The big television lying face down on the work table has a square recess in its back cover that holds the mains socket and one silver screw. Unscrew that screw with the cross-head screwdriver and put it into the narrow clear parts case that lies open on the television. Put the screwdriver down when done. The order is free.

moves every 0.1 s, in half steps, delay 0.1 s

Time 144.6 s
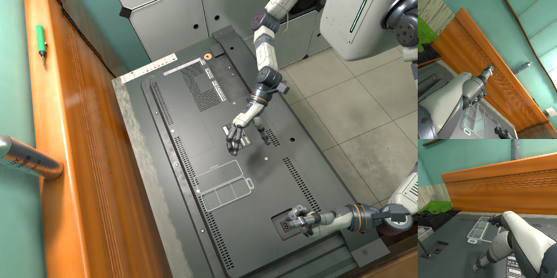C564 R505683327511566426409477466096t515488623i521606624m504606625r487607622l472604602e525666439 L522649279423500564564496577000t566406580i522456571m505456571r489459569l471456571e622653315

L497506494500484502500e514508510
L499506494502488502500
L500506500502498502500
L501506504502510502500
L503506504502510502500
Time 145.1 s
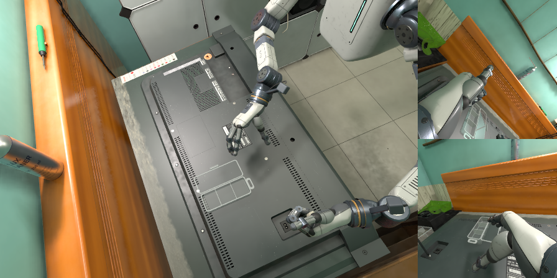C564 R506683327511566426409477466096t515488623i521606624m504606625r487607622l472604602e525666439 L522649279420500560560496580000t566406580i522456571m505456571r489459569l471456571e623654316

hold
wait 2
L500502500
L500498500502498502500
L501496496501486504500
L503494491501476506500
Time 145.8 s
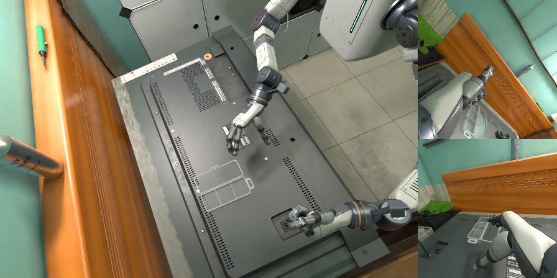C564 R505683326511566426409477466096t515488623i521606624m504606625r487607622l472604602e525666439 L522649279421500561561496579000t566406580i522456571m505456571r489459569l471456571e623654315

L501496494501482504500
hold
hold
hold
L502500500
L502500500498500500500
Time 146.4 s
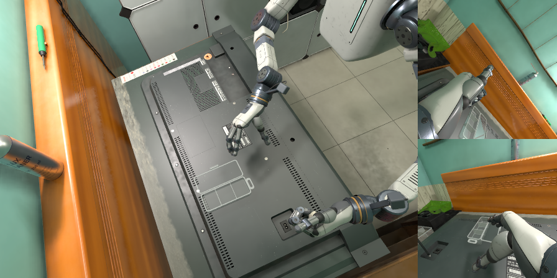C564 R505683326511566426409477466096t515488623i521606624m504606625r487607622l472604602e525666439 L522649277414497551551497586000t566406580i522456571m505456571r489459569l471456571e626655318

L502500502
hold
hold
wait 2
L500500498
hold
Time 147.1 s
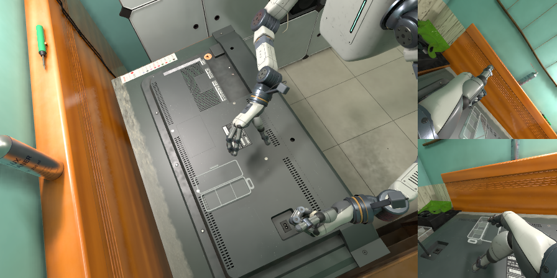C564 R505683326511566426409477466096t515488623i521606624m504606625r487607622l472604602e525666439 L522649277414497551551498586000t566406580i522456571m505456571r489459569l471456571e626656318

L500504500
hold
L500506500
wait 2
L499506496500492500500
L499508494500484500500
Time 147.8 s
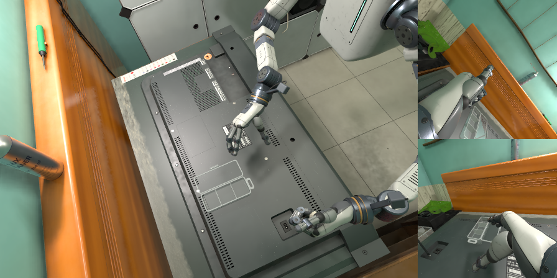C564 R506683327511566426409477466096t515488623i521606624m504606625r487607622l472604602e525666439 L522649277414498551551498586000t566406580i522456571m505456571r489459569l471456571e626656319

L499508492500482500500
L499508492500486500500
L500506500500502500500
L503506506500518500500e489502496
L503506508502526500500m500500496
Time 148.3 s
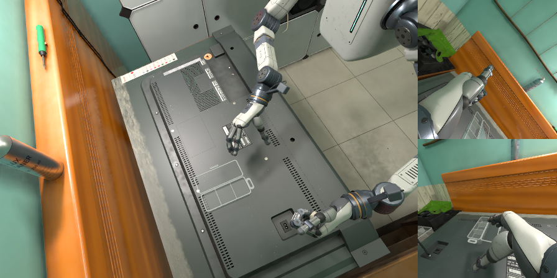C564 R506683327511566426409477466096t515488623i521606624m504606625r487607622l472604602e525666439 L522649276410498543543498590000t566406580i522456571m505456571r489459569l471456571e628656319

L504506510502526500500
L506506509500526502500
L505506507500522502500
L502506502500504500500
L499506496500488500500l500500499
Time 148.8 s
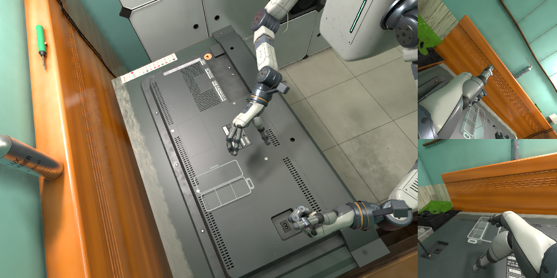C564 R506683327511566426409477466096t515488623i521606624m504606625r487607622l472604602e525666439 L523649279422498562562499578000t566406580i522456571m505456571r489459569l471456571e623655316

hold
L500506498502496502500
hold
hold
L498506500500496500500
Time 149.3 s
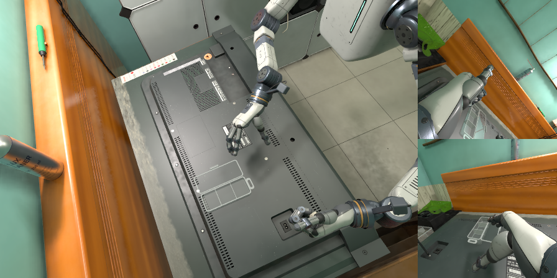C564 R506683327511566426409477466096t515488623i521606624m504606625r487607622l472604602e525666439 L523649278418498557557499582000t566406580i522456571m505456571r489459569l471456571e624656317

L496506501500492500500
L496506499502492500500
L497506496502492502500
L497506496500492502500
L498506500500492500500
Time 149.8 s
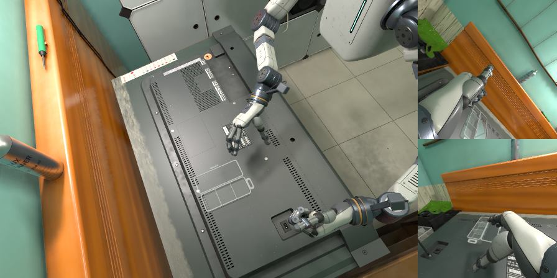C564 R506683327511566426409477466096t515488623i521606624m504606625r487607622l472604602e525666439 L522649277415498552552499585000t566406580i522456571m505456571r489459569l471456570e625656318

L498506498502492500500
L499504496502492502500
hold
hold
L498504500500496502500
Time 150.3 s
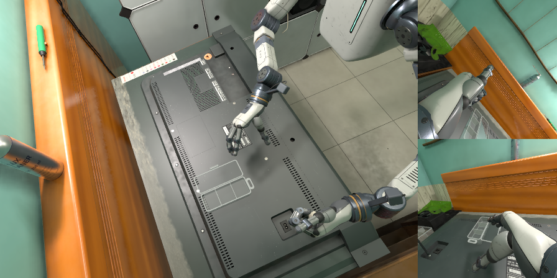C564 R506683327511566426409477466096t515488623i521606624m504606625r487607622l472604602e525666439 L522649276412498547547498588000t566406580i522456571m505456571r489459569l471456570e627656319

L498504500500492502500
L498504500502492500500
L498504498502492500500
L497504496500492502500
L500504498500494502500
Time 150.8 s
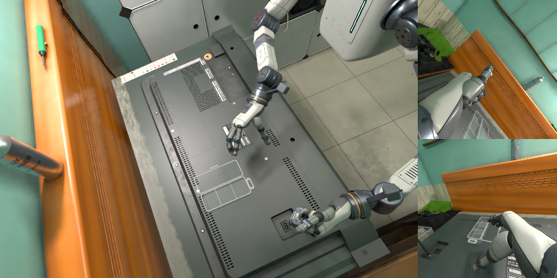C564 R505683327511566426409477466096t515488623i521606624m504606625r487607622l472604602e525666439 L521649276409498541541499591000t566406580i522456571m505456571r489459569l471456570e628656319

L500504498502496500500
hold
hold
L500504502500500502500
hold
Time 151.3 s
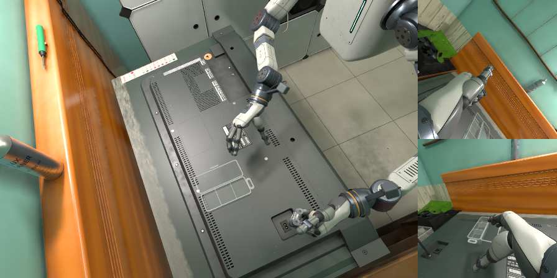C564 R506683327511566426409477466096t515488623i521606624m504606625r487607622l472604602e525666439 L521649275408498539539498592000t566406580i522456571m505456571r489459569l471456570e628655319

hold
L497506496502494502500
L497506494500486502500
L497506494500484500500
L499506494500484500500l500500499
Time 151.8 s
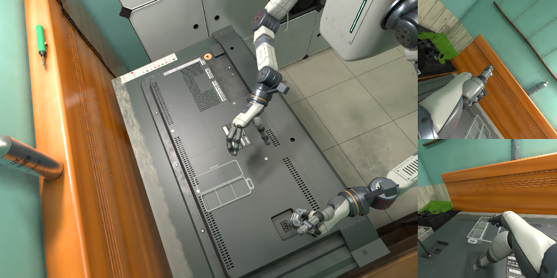C564 R506683327511566426409477466096t515488623i521606624m504606625r487607622l472604602e525666439 L520649275406498533533499594000t566406580i522456571m505456571r489459569l471456570e630654319

L499506494500484502500
L499506494500486502500
L499506496500492502500
hold
hold
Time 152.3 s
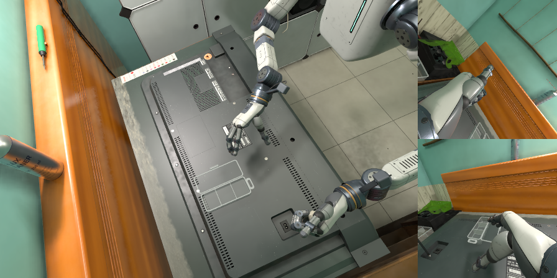C564 R506683327511566426409477466096t515488623i521606624m504606625r487607622l472604602e525666439 L520649273403498523523499597000t566406580i522456571m505456571r489459569l471457570e631651317

L499506496500492502500
L499506494500486502500
L497506494500486502500
L499506494500484502500e497496496
L499506494500484502500
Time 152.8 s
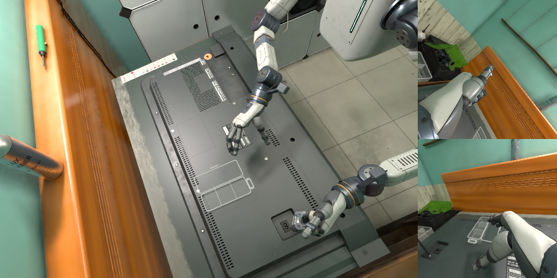C564 R506683327511566426409477466096t515488623i521606624m504606625r487607622l472604602e525666439 L520649271401498514514498599000t566406580i522456571m505456571r489459568l472457570e631646315

L499506494500486502500l500500499
L499506496500492502500
hold
hold
L501504496498492502500
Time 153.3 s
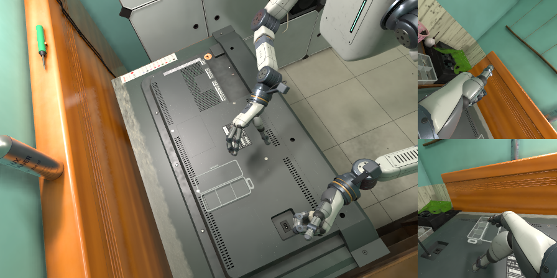C564 R506683327511566426409477466096t515488623i521606624m504606625r487607622l472604602e525666439 L519649270400499505505498600000t566406580i522456571m505456571r489459568l472457570e631645313

L501504494498486502500
L499500494498486502500
L501502494498486502500
L501500494498484502500
L499502494500486502500r500500497
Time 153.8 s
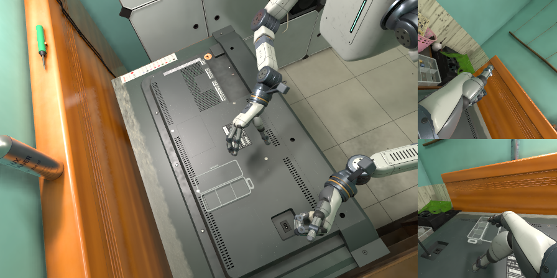C564 R506683327511566426409477466096t515488623i521606624m504606625r487607622l472604602e525666439 L520650268400498493493498600000t566406580i522456571m505456571r489459568l472457570e629645313

L499502494498492500500
L500502498498496500500
Ll500500499
hold
hold
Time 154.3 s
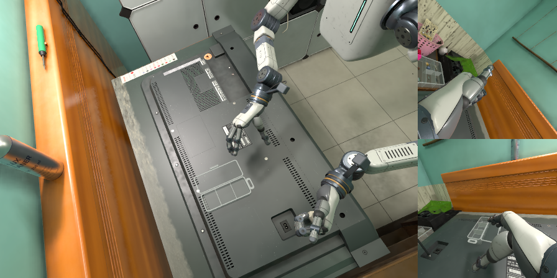C564 R506683327511566426409477466096t515488623i521606624m504606625r487607622l472604602e525666439 L520650267401498487487498599000t566406580i522456571m505456571r489460568l472457570e628646312

L500504500
L500506498500498502500
L503506491500488502500
L508508486499474504500
L513506482499458506500
L518506477499446508500i500499496m500499496r500500497l500500499
L524508476497438509500
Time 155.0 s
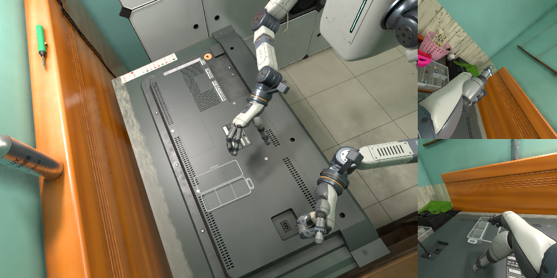C564 R506683327511566426409477466096t515488623i521606624m504606625r487607622l472604602e525666439 L522650263406497465465497594000t566406580i522456571m505457571r489460568l472457570e621654315

L529508479497430509500
L532508486495426509500r500499497l500500498e403560539
L533508492493426509500i500499496e399542536
L530508497493432509500e404526533
L527510501493438507500l500500499
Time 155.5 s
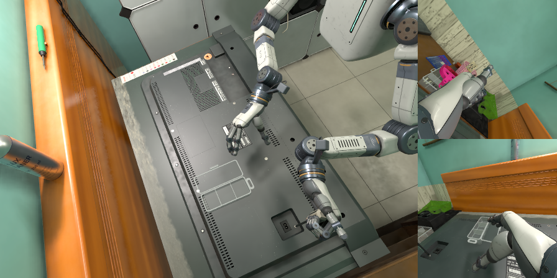C564 R506683327511566426409477466096t515488623i521606624m504606625r487607622l472604602e525666439 L532650257446492416417494555000t566406580i522456570m505457570r489460568l472458569e597667324

L521510504493452505500
L515510504493462505500
L508510501494478503500
hold
L502510500494496503500
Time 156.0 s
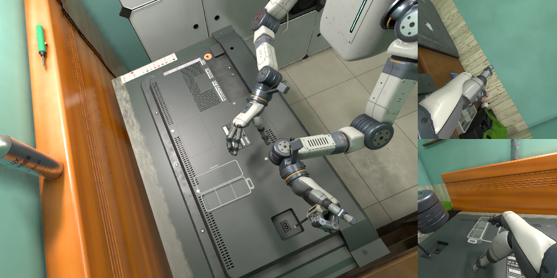C564 R506683327511566426409477466096t515488623i521606624m504606625r487607622l472604602e525666439 L537650258475490404404493526000t566406580i522456570m505457570r489460568l472458569e586667327

hold
L502510498
Li500499496
Li500497501m500497502r500498502l500498501
Li500492511m500492513r499491512l500496503
Li500486517m500486519r499485519l499491506
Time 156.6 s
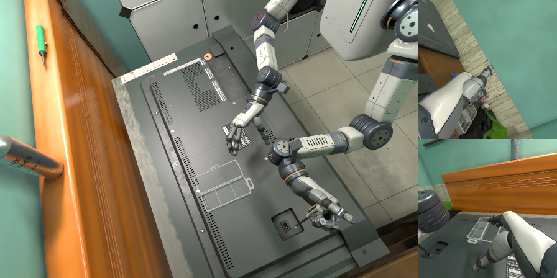C564 R506683327511566426409477466096t515488623i521606624m504606625r487607622l472604602e525666439 L537650258475490404404492525000t566406580i522454575m504454575r488458572l472457571e586667327

Li501487512m500488516r500487515
Li500493507m500494509r500492508l499493503
Lt498499500i500497502m500496504
Lm500497502
Lt498499500
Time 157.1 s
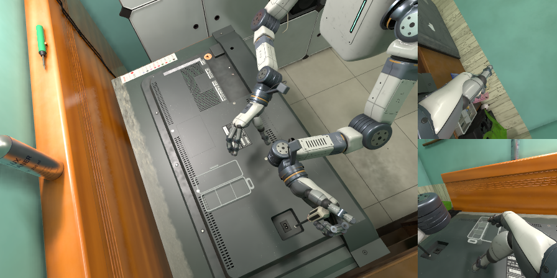C564 R506683327511566426409477466096t515488623i521606624m504606625r487607622l472604602e525666439 L537651258477488403403492524000t565405580i522441588m505441593r488445588l471447576e586667327

hold
hold
L498504500500510500500t499499500
L494504501500520500500l500501500
L492506501500530498500l500501499
L489506504500538498500
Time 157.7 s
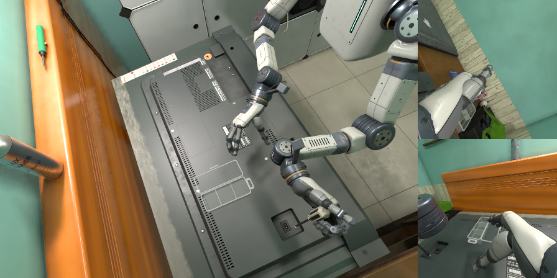C564 R506683327511566426409477466096t515488623i521606624m504606625r487607622l472604602e525666439 L536651258470488405405492531000t565405580i522441588m505440593r488445588l471447577e589668327

L489506506500546498500e580494480
L487506508500552498500t498498500l499501499
L488508512502560498500
L491508516502564498500l500502498
L493510519502568498500
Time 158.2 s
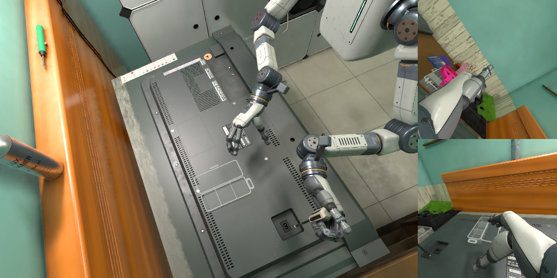C564 R506683327511566426409477466096t515488623i521606624m504606625r487607622l472604602e525666439 L531650262428489432432495573000t566405580i522441588m505440593r488445588l470448577e616662320

L495510519500572500500t497499500
L497508521502574500500
L499506518502572500500t497499500l500502498
L500506514504556499500t497499500l500502497
L502508510506536499500
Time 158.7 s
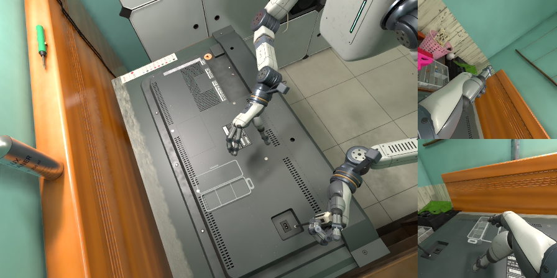C564 R505683327511566426409477466096t515488623i521606624m504606625r487607622l472604602e525666439 L529650268401488487488498599000t564404580i522441588m505440593r488445588l469448578e636645316

L501508506504528497500l501502496
L503508504504526497500l501502496
L503512495507522495500l501502496e494568546
L504512497507524495500t499499500l501502496e465604569
L501512506506534497500e443596560
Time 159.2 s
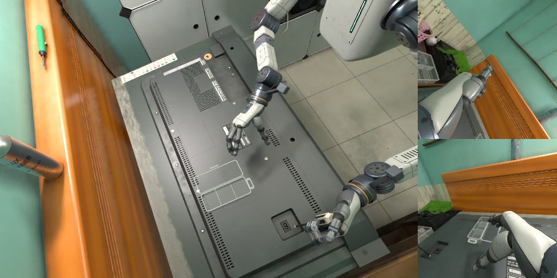C564 R506683327511566426409477466096t515488623i521606624m504606625r487607622l472604602e525666439 L529649269401490511511497599000t563404580i522441588m505440593r488445588l470448577e634660327

L502510510504542499500l499503495e445550522
L504510510504548499500t498499499l498503495
L507512507506552497500
L507510505504554497500t498499499
L507508503504550499500t498499500l498501497
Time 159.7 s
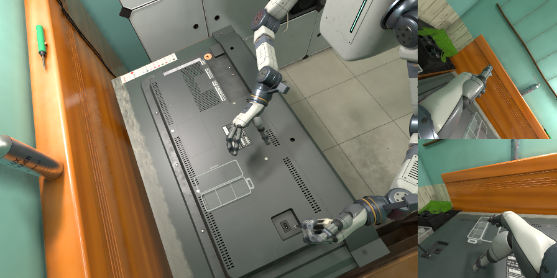C564 R506683327511566426409477466096t515488623i521606624m504606625r487607622l472604602e525666439 L530649273414489550550497586000t564404579i522441588m505440593r488445588l472450575e620664323

L508506501504542497500t498499500l497501497
L508506501501534496500l497501496
L508506501501526496500t498499500l497501496
L506506501501516496500l497501496
Ll497501496
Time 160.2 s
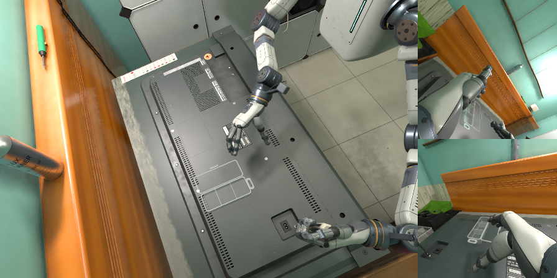C564 R505683327511566426409477466096t515488623i521606624m504606625r487607622l472604602e525666439 L532649274433488573574497567000t563404579i522441588m505440593r488445588l472448576e612657315

Ll497502495
Ll497502495
Ll499502495
Lt500500501i500506490m500506489r500506489l500501498
Lt501500501l501501500
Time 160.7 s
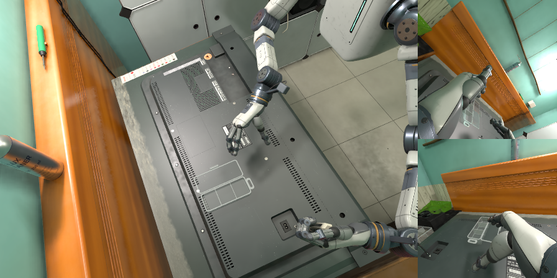C564 R506683327511566426409477466096t515488623i521606624m504606625r487607622l472604602e525666439 L532649274434488574575497566000t563404579i522441588m505441592r488445587l469448576e611657315

Lt501500500i500506489m500507488r500506489
Li500505489m500506488r500505488
Li500504491m500505490r500500501l501500499
Li501500500m501500500r500500499l501500499
Li500500499m500500499r500500499l501501499
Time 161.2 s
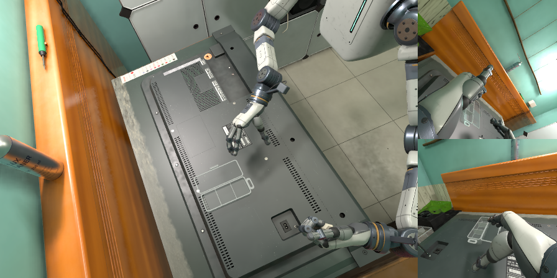C564 R505683327511566426409477466096t515488623i521606624m504606625r487607622l472604602e525666439 L532649274434489575575497566000t566405580i522450573m505450575r488452576l470448577e612657314

Lr500500499l500501498
Lr500501498
Ll500501498
Lm500500498
Li500501497m500501497r500501497
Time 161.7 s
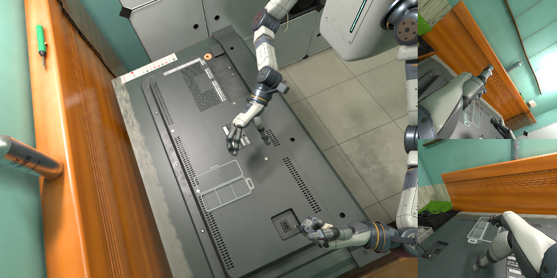C564 R506683327511566426409477466096t515488623i521606624m504606625r487607622l472604602e525666439 L532649274434489575575497566000t566405580i522450574m505450575r488452576l471449576e612657314

hold
hold
L500508498500486498500m500501497
L498510498500470498500
L496512499500456498500
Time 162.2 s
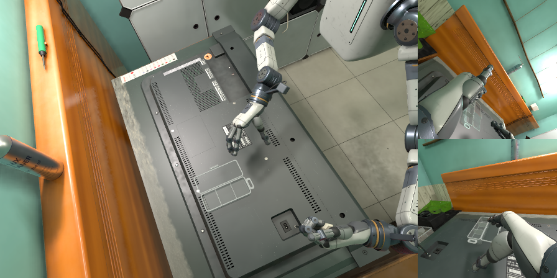C564 R506683327511566426409477466096t515488623i521606624m504606625r487607622l472604602e525666439 L532649274427489567568497574000t566405579i522450574m505451575r488452576l471449576e616660318

L495512495500446498500
L497514494500442498500
L497514494502442498500m500500497
L499514492500444498500r500501497l500501498
L501514492498456500500i500500497m500500496
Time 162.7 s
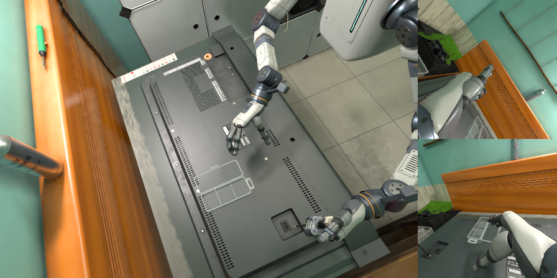C564 R506683327511566426409477466096t515488623i521606624m504606625r487607622l472604602e525666439 L529649271404490528528495596000t566405579i522451574m505452575r488453575l471450576e626666329

L503508495498468502500e557422456
L502508498498474502500e546384427
L502508500498474500500i500500497m500500496r500500497l500501498e518406440
L502510498500474500500e497458470
L501510496500472498500r500500497e490490488
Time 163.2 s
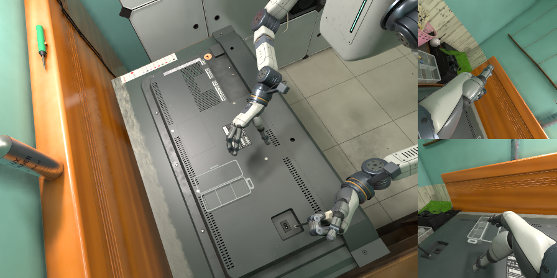C564 R505683327511566426409477466096t515488623i521606624m504606625r487607622l472604602e525666439 L529649270401488498499496600000t566405579i522452573m505453574r488454574l471451575e637645317

L501510496500472498500i500500496m500500496e485510496
L503510491498456500500r500500497e471546511
L504510489498434500500e439584523
L502512489498416498500r500500497l500501498
L502512489500410498500
